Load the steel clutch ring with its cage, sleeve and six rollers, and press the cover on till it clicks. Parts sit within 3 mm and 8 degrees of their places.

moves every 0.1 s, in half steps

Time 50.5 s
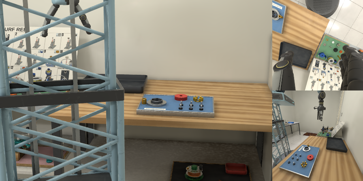C516 R428570720500600500402500481152t500408676i530590678m500590678r470590678e441395677

hold
Ri500503499r500503499
Ri500513494r500513494
Ri500520490r500520490
Ri500528482r500528482
Ri500522485r500522485
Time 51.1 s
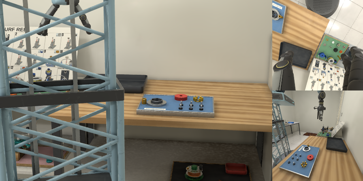C516 R428570720500600500402500481152t500407676i530613666m500590678r470613666e441395677

Ri500515489r500515489
Ri500508494r500508494
hold
hold
R511502499500502500500t500504500m500497500
R527506496500504500500t500507500m500493500
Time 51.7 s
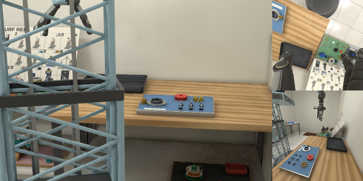C516 R430570720500600500402500482152t500409676i530625657m500588678r470625657e441395677

R550512492500508500500t500510500m500490500
R572516491500512500500t500511500m500489500
R587520490500514500500t500510499m500490499
R597524488500516500500t500508499m500490499
R601524486500516500500t500506499m500490499
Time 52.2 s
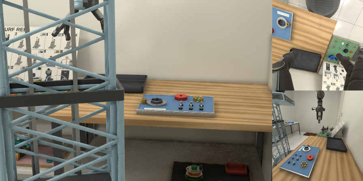C516 R451575717500600500400500494124t500424676i530625657m500571678r470625657e453397678

R602524485500516500500t500506500m500489500
R602526485500516500500t500507500m500489500
R601526486500516500500t500508500m500488500
R600526488501516498500t500508500m500488500
R599528485501516498500t500509500m500488500
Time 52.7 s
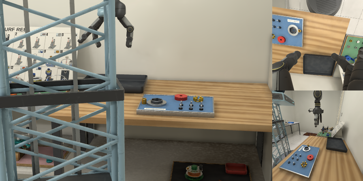C516 R478582714500600500400500509098t500433676i530625657m500555678r470625657e473403678

R599528485500516500500t500509500m500488498
R601530486500516500500t500509500m500488492
R602530487501516498500t500509500m500489488
R599530485501516498500t500509500m500489485
R597530485501518498500t500509500m500496493
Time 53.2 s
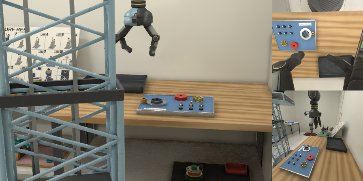C516 R505590710500600500403500524067t500445676i530625657m500535664r470625657e493411675

R598532486500518500500t500510496m500496494e561536488
R598534486500516500500t500511491m500497497e562540486
R597534488500516500500t500511487
R597534485501516498500t500511485
R598538486501516498500t500508493m500499500
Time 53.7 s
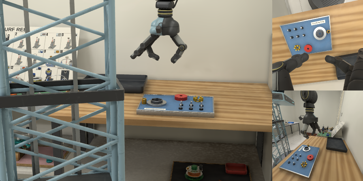C516 R531599706500600500408500539047t500462662i530625657m500532660r470625657e511422670

R595542487501516498500t500507501i500497503m500488496r500497503
R594542488501516498500t500495504i500499500m500500501r500499500
R592546487501516498500t500498498i500500499m500502501r500500499
R588552486500516500500t500501495i500502498r500502498
R578556489500516500500
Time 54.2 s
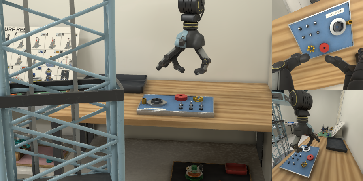C516 R556612703499600500415499552044t500464659i530625656m500531660r470625656e527437664

R566558491501514498500i500501500r500501500
R543550494500510497500t500501499
R524538496500508497500
R508524499
R501514498501502498500
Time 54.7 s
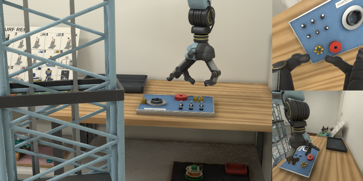C516 R565623702500600499419500559043t500466658i530625657m500532660r470625657e533450663

R500506500
hold
R499500502
hold
hold
R500500500500502500500
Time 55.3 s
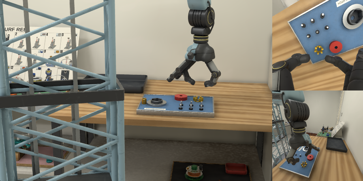C516 R565623702500600500419500559043t500466658i530625657m500532660r470625657e533451664

R499500502500506500500
R497504503500512500500
R496506505500516500500
R497510503500524500500
R499514504500530500500
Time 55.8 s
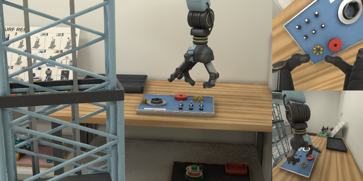C516 R564625703500600500430500571043t500466658i530625657m500532660r470625657e532452665

R500518503500534500500
R499518502501536498500
R499518502501538498500
R499518502500538500500
R500518500500534500500
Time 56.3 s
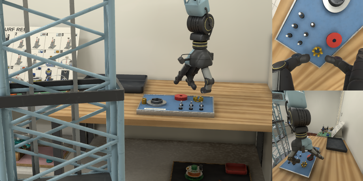C516 R564630704500600500455500589043t500466658i530625657m500532660r470625657e529457669

R500516500500530500500
R500512500500524500500
R500508500500516500500
R500506500500508500500
R500504500500504500500
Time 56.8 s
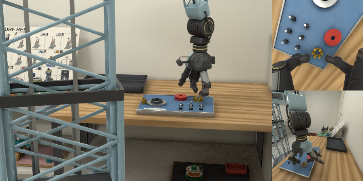C516 R564633704500600500473500596043t500466658i530625657m500532660r470625657e528460671

hold
hold
R498500499
R498508499
R498514499
R500516500
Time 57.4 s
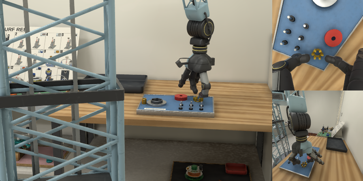C516 R564635703500600500473500596043t500466658i530625657m500532660r470625657e528461671

R500514500
R498512499
R498508499
hold
hold
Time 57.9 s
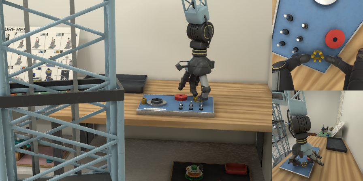C516 R564637703500600500473500596043t500466658i530625657m500532660r470625657e528464671

hold
Rt500505500m500496500
Rt500506500m500495500
Rt500506500m500495500
Rt500504500m500495500
Rt500499500m500499500
Rt500500499i500498501m500496498r500498501
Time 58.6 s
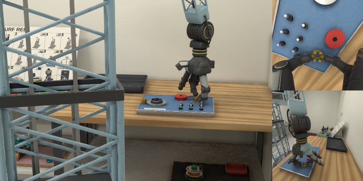C516 R564637703500600500473500596034t500470658i530625657m500528661r470625657e528464671

Rt500501498i500494505m500495497r500494505
Ri500493506r500493506
R500496500t500503499i500492506m500496499r500492506
R500488500i500492506r500492506
R496476499501498498500i500492506r500492506
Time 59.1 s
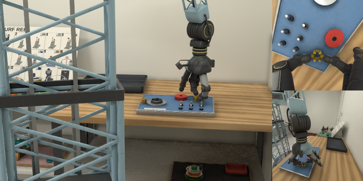C516 R564636704500600500473500596033t500470658i530614665m500526659r470614665e528463671

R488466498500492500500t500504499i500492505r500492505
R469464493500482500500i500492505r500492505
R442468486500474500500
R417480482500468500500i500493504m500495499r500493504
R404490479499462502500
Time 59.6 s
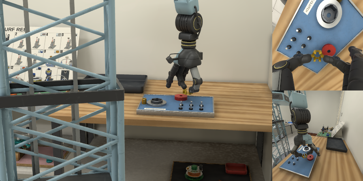C516 R550628700500600501453500588033t500470658i530604672m500527660r470604672e525451672

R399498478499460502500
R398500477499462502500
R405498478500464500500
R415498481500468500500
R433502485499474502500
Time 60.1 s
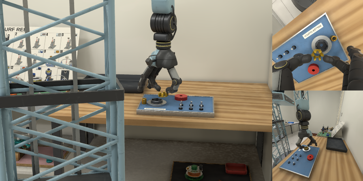C516 R525628695500600501427500568029t500472657i530601673m500524660r470601673e516446678

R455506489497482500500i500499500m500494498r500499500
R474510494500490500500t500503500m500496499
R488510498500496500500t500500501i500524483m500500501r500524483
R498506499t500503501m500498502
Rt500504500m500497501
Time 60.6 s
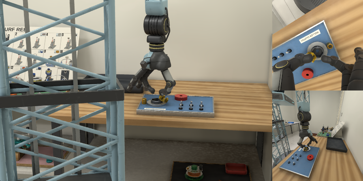C516 R521630694500600500422500563023t500474658i530620660m500520660r470620660e511447682

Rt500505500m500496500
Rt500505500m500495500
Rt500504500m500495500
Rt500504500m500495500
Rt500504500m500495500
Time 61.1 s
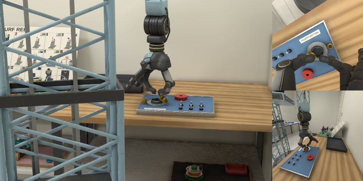C516 R521630694500600500422500563010t500480658i530624657m500513660r470624657e512447681

Rt500504500m500495500
Rt500504500m500495500
Rt500505500m500495500
Rt500501499m500504500
R500492500t500497499m500509500
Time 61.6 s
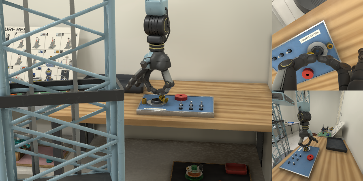C516 R521630694500600500422500563002t500485658i530624657m500510660r470624657e512447681

R502482501t500492499m500513500
R512478504t500489500m500513500
R523480506t500488500m500512500
R531486509t500487501m500512500
R531492509t500488500m500512500
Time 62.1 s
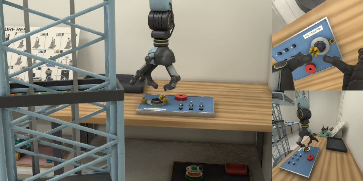C516 R526626695500600500422500563034t500470658i530624657m500528660r470624657e513443679

R522496505t500490502m500509502
R510500503
hold
R502500501m500501500
hold
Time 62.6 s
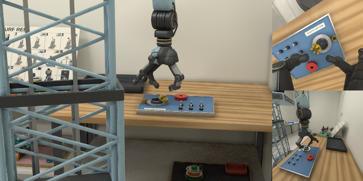C516 R528625696500600500422500563050t500462659i530624657m500535662r470624657e515443677

hold
R498502499499508504500t500501498m500499498
R501502498497516510500t500501499m500499500
R504502498494524513500t500503499i500498503m500496499r500498503
R504504498495530516500t500501499i500501500m500499499r500501500
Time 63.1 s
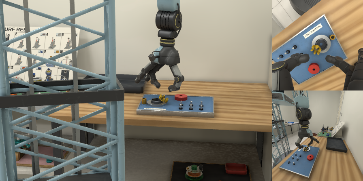C516 R528626696493600498432497573046t500464658i530624657m500533661r470624657e521445674

R501506498493532518500t500500501m500500499
R503504497492534519500t500503499i500497503m500497499r500497503
R504506495494534521500t500502500i500499500m500499500r500499500
R505508497495534519500t500501500i500499501m500497499r500499501
R505508497493532518500t500504499i500497503m500495499r500497503
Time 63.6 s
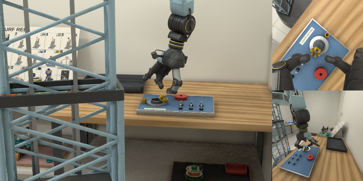C516 R529627695475597496458493591043t500465658i530621660m500531659r470621660e533451664

R504508495493532518500t500501500i500504496m500500501r500504496
R503508497495532519500t500500499i500503497m500502501r500503497
R504508495495534519500t500499500
R503508493492534519500
R504508495493532518500
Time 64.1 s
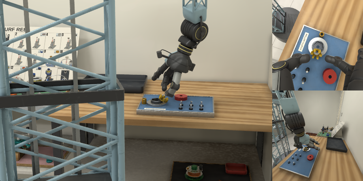C516 R530629694458591500489494599043t500466658i530624657m500532660r470624657e542459655

R502508494495526516500
R502506494497522513500
R501506496498516509500
R500506497499508504500
R501504498499504502500
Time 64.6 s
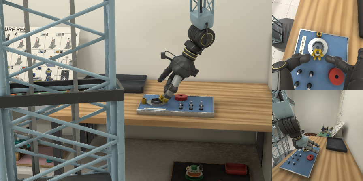C516 R530631693451587505504497600043t500466658i530624657m500532660r470624657e547464649

hold
hold
hold
R496506502
R493512502
R493514499
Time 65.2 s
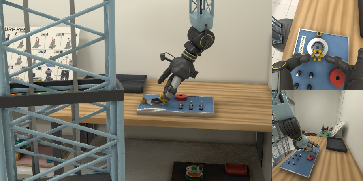C516 R529633693451587505505497600043t500466658i530624657m500532660r470624657e547466649

R496510499
hold
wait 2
Rt500505500m500496500
Rt500506500m500495500
Rt500506500m500495500
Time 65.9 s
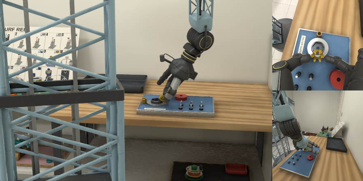C516 R529633693451587505505497600037t500469658i530624657m500530660r470624657e547467649

Rt500504500m500495500
Rt500498500m500499500
Rt500500499i500497503m500496498r500497503
Rt500501499i500493506m500495498r500493506
Rt500503499m500495498
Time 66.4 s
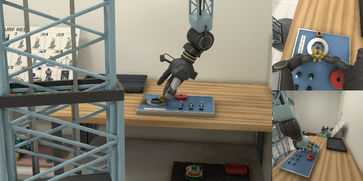C516 R529633693451587505505497600033t500470658i530622659m500527659r470622659e547467649

R498496499i500492506r500492506
R498492499i500492506r500492506
R499486502501500496500i500492506m500495499r500492506
R496480502498502486500i500492505r500492505
R489478501496506476500i500493505r500493505
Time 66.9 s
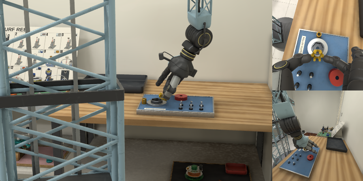C516 R529631693455589505505497600033t500470658i530610668m500526660r470610668e545462650

R480480502495508468500
R474486500493508464500i500494503r500494503
R470490502493508461500i500498501r500498501
R472498503493508461500
R475502503493506464500i500497501r500498501
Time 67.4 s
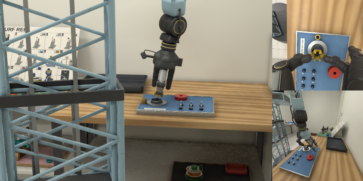C516 R523628694485599503513499599033t500470658i530604672m500526660r470604672e526447670

R483506502494504472500i500497501
R492508501497502482500
R497510500498502490500i500498501r500498501
R498510499
R498508499
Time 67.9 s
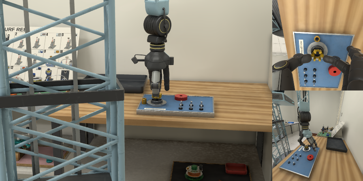C516 R521631694500600500516500599033t500470658i530600674m500526660r470601673e511448682

R498506499
R500504500
hold
hold
hold
R499502502
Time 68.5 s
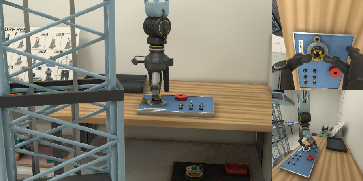C516 R521632694500600500516500599033t500470658i530600674m500526660r470601674e510448683

R499504502
R499506502
R500508500
R500510500
R500510500
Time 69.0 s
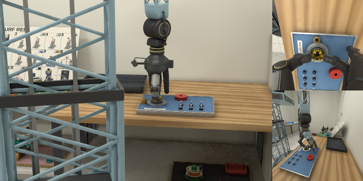C516 R521634694500600500516500599033t500470658i530600674m500526660r470601674e511450683

R498510499
R498510499
R499508502
hold
R500500500
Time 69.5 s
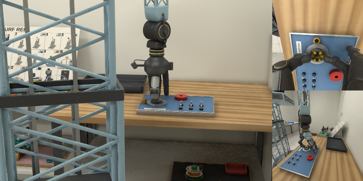C516 R520636694500600500516500599033t500470658i530600674m500526660r470601674e511452684

hold
hold
R500500500t500502499m500498499
R500502500t500499500m500499500
Rm500501500
hold
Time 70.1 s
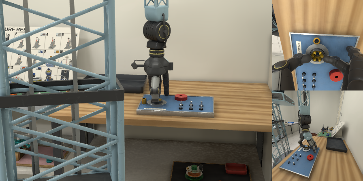C516 R520636694500600500516500599033t500470658i530600674m500526660r470601674e511453684

R500496500t500498500m500502500
R500492500m500503500
R498486499500496500500t500498500i500508495m500504500r500508495
R497482500500492500500i500515491r500515490
R492482501500486500500i500519488r500516489
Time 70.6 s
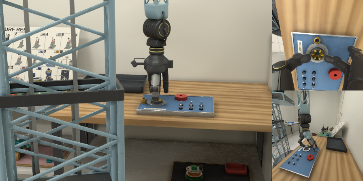C516 R520633694500600500513500599039t500468658i530606670m500530660r470607670e511450683

R486484502500478500500i500516489r500514490
R480488502500472500500i500511492r500510493
R478490502500470500500i500506495r500507495
R474496500500470500500i500504497r500504497
R473498502500470500500
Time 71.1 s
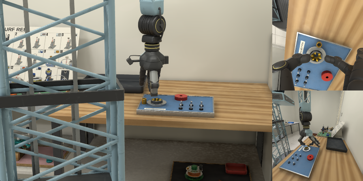C516 R515630695500600500488500599040t500467658i530624658m500531660r470624658e507447684

R473502502500470500500i500501499r500501499
R475502503500472500500
R476506501500472500500i500502498
R479510501500472500500
R484510500500478500500r500502498
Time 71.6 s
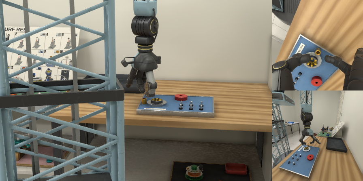C516 R509632695500600500462500592040t500467658i530623659m500531660r470623658e503448687

R492508501500486500500
R497506500
R500506500
R500502500500500500500
R500500500
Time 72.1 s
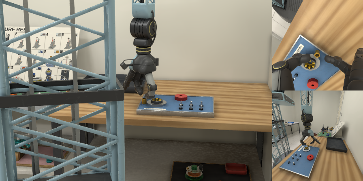C516 R507633695500600500456500590040t500467658i530623659m500531660r470623659e503449688

hold
hold
R500504500t500504500i500502498m500497500r500502498
R500510500t500506500m500495500
R500512500
R500510500m500495500
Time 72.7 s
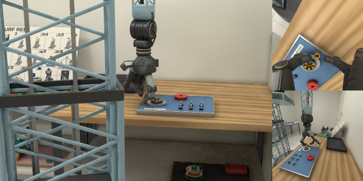C516 R507635695500600500456500590034t500471658i530622659m500528660r470622659e503451688

R500508500t500503500m500495500
Rm500495500
R498502499t500503500
Rt500499500m500499500
Rt500501499i500501499m500497499r500501499
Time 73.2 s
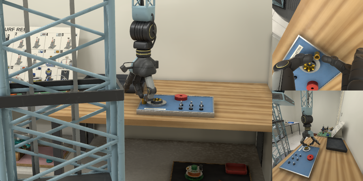C516 R507636695500600500456500590023t500474658i530621660m500520660r470621660e503452689

Ri500503497m500499500r500503497
Rt500504499m500498500r500503497
Rt500505500m500496500
Rm500495500
Rt500504500m500495500
Rt500504500m500495500
Rt500504500m500495500
